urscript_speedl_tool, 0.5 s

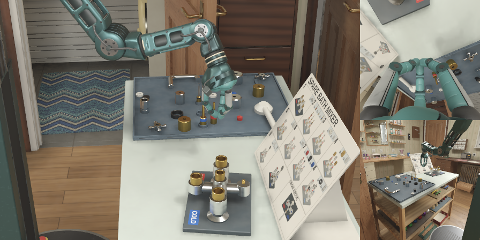R 106 807 1504, 2 100 6, -58 -4 81, 0, tips 0 -9 153, 6 4 153, -7 4 153. Base. Camera 956, 0 48 88, 100 1 0

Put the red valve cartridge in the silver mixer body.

speedl(in_tool([-0.100, 0.134, 0.030, 0.01, 0.05, -0.75]), a=5)
rq_move(218)
set_thumb([0.000, -0.021, 0.002])
set_index([0.021, 0.011, 0.002])
set_middle([-0.019, 0.010, 0.002])
set_base([0.000, 0.000, 0.000])
